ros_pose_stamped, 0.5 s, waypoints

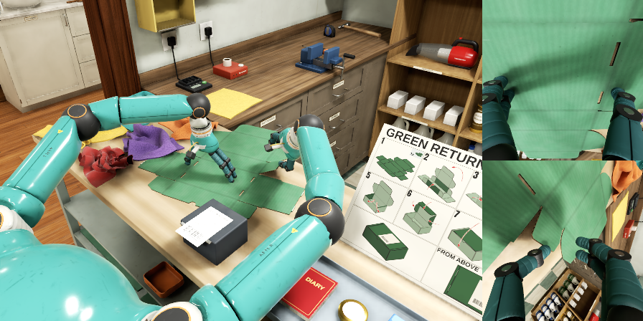R 771 -71 923, 42 53 -73, 43 59 68, 38, tips 0 -27 145, 12 28 147, -12 28 146. L 662 114 872, 15 1 -99, -1 100 1, 126, tips 0 84 141, 12 -87 140, -12 -82 142. Base. Camera -128 -489 1555, 71 44 -55, 51 -86 -2
right_pose: {position: {x: 0.7713, y: -0.0707, z: 0.9227}, orientation: {x: 0.293, y: 0.883, z: 0.344, w: 0.126}}
right_gripper: {position: 0.0381}
right_thumb: {thumb_x: 0.0000, thumb_y: -0.0272, thumb_z: 0.1449}
right_index: {index_x: 0.0115, index_y: 0.0281, index_z: 0.1465}
right_middle: {middle_x: -0.0115, middle_y: 0.0281, middle_z: 0.1465}
left_pose: {position: {x: 0.6620, y: 0.1139, z: 0.8716}, orientation: {x: -0.004, y: 0.997, z: 0.005, w: 0.075}}
left_gripper: {position: 0.1261}
left_thumb: {thumb_x: 0.0000, thumb_y: 0.0836, thumb_z: 0.1408}
left_index: {index_x: 0.0115, index_y: -0.0866, index_z: 0.1395}
left_middle: {middle_x: -0.0115, middle_y: -0.0823, middle_z: 0.1417}
base: {forward: 0.0000, left: 0.0000, turn_left: 0.000}

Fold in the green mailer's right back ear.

right_pose: {position: {x: 0.7687, y: -0.0091, z: 0.9393}, orientation: {x: 0.294, y: 0.882, z: 0.348, w: 0.121}}
right_gripper: {position: 0.0372}
right_thumb: {thumb_x: 0.0000, thumb_y: -0.0256, thumb_z: 0.1449}
right_index: {index_x: 0.0115, index_y: 0.0284, index_z: 0.1468}
right_middle: {middle_x: -0.0115, middle_y: 0.0284, middle_z: 0.1468}
left_pose: {position: {x: 0.6623, y: 0.1137, z: 0.8627}, orientation: {x: -0.003, y: 0.997, z: 0.024, w: 0.073}}
left_thumb: {thumb_x: 0.0000, thumb_y: 0.0828, thumb_z: 0.1412}
left_index: {index_x: 0.0115, index_y: -0.0820, index_z: 0.1421}
left_middle: {middle_x: -0.0115, middle_y: -0.0819, middle_z: 0.1420}
